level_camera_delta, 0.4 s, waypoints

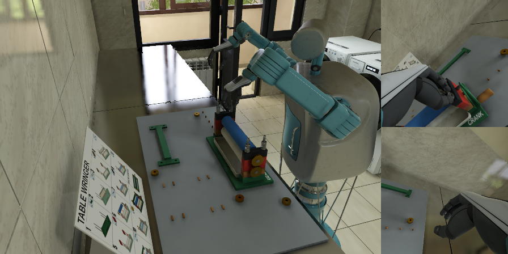R 126 460 1422, -18 96 -21, -97 -14 22, 29, tips 15 25 125, 21 68 125, 4 69 125. L 165 531 1098, -3 100 -2, 97 4 25, 10, tips 15 -33 124, 21 -57 125, 4 -59 125. Base. Camera 713, -1 50 87, 100 2 0

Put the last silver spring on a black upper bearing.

R500500500500500500499t500500500i500499500m500500499 L500500500500500500499t500500500m500500500 B500500500
